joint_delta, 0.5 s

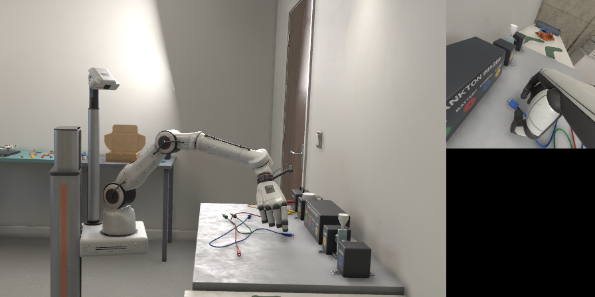R joints 34 38 65 -53 64 71, 664 -510 22, 26 -4 -97, -21 -98 -2, 19, tips 24 38 155, 24 95 157, 9 62 105, -14 57 94, -31 55 84. Torso joints 299. Base. Camera 14 -2087 507, 24 96 -11, 97 -24 3

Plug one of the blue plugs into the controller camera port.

R500477531500494506499t500501500i500500500m500500500r500500500l500500500 B500500500
